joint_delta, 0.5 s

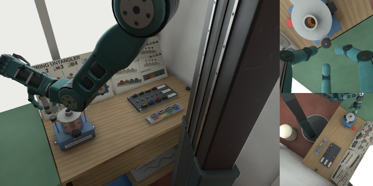R joints 23 33 75 -42 -110 -93, 477 -242 222, 0 0 -100, 56 83 0, 41, tips 0 -29 152, 25 14 152, -25 15 153. Torso joints 824. Base. Camera 107 386 759, -3 -80 -60, -100 4 0

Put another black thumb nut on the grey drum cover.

R490556584496508273501t500500500i500500500m500500500 B500500500
